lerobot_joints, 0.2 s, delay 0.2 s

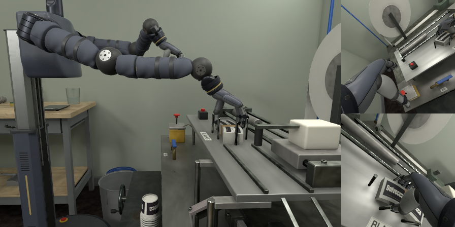R joints 65 20 -17 25 33 -53 -15, 767 -381 404, 0 0 -100, 100 2 0, 52, tips 16 12 125, 21 79 125, 4 80 126, -12 80 121, -28 78 109. L joints 85 6 -74 84 -133 94 -110, 594 -65 596, 0 0 -100, -100 0 0, 96, tips 15 12 123, 21 -106 124, 4 -106 125, -13 -107 122, -28 -104 102. Torso joints 840. Camera 531 -1147 588, 5 98 -18, 100 -5 0
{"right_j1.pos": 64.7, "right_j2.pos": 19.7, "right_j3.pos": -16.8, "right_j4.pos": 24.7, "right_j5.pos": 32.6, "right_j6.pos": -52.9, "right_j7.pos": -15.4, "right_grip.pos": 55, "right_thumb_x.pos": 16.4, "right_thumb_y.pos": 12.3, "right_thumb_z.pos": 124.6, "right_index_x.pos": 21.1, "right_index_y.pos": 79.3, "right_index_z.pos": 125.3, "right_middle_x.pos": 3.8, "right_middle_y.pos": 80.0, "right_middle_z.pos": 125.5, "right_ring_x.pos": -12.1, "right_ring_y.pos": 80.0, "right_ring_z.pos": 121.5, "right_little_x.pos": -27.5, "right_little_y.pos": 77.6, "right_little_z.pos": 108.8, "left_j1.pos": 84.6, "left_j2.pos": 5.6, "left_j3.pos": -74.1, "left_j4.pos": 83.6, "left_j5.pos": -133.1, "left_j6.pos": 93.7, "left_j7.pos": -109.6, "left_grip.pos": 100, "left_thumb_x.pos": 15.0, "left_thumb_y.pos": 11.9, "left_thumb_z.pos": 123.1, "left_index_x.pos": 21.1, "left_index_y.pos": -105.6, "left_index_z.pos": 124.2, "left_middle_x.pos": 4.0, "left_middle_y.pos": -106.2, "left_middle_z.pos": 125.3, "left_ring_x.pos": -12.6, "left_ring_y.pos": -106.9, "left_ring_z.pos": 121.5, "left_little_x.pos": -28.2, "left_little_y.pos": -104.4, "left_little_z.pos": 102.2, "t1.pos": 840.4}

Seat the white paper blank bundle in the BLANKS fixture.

{"right_j1.pos": 63.5, "right_j2.pos": 19.6, "right_j3.pos": -17.0, "right_j4.pos": 25.9, "right_j5.pos": 31.9, "right_j6.pos": -52.6, "right_j7.pos": -13.3, "right_grip.pos": 39, "right_thumb_x.pos": 14.3, "right_thumb_y.pos": 42.2, "right_thumb_z.pos": 117.6, "right_index_x.pos": 20.1, "right_index_y.pos": 63.2, "right_index_z.pos": 122.3, "right_middle_x.pos": 4.7, "right_middle_y.pos": 69.9, "right_middle_z.pos": 123.5, "right_ring_x.pos": -12.5, "right_ring_y.pos": 77.2, "right_ring_z.pos": 121.7, "right_little_x.pos": -26.4, "right_little_y.pos": 74.7, "right_little_z.pos": 108.8, "left_j1.pos": 84.6, "left_j2.pos": 5.5, "left_j3.pos": -74.1, "left_j4.pos": 83.4, "left_j5.pos": -133.2, "left_j6.pos": 93.6, "left_j7.pos": -109.6, "left_grip.pos": 100, "left_thumb_x.pos": 15.0, "left_thumb_y.pos": 11.9, "left_thumb_z.pos": 123.1, "left_index_x.pos": 21.1, "left_index_y.pos": -105.6, "left_index_z.pos": 124.2, "left_middle_x.pos": 4.0, "left_middle_y.pos": -106.2, "left_middle_z.pos": 125.3, "left_ring_x.pos": -12.6, "left_ring_y.pos": -106.9, "left_ring_z.pos": 121.5, "left_little_x.pos": -28.2, "left_little_y.pos": -104.4, "left_little_z.pos": 102.2, "t1.pos": 840.4}
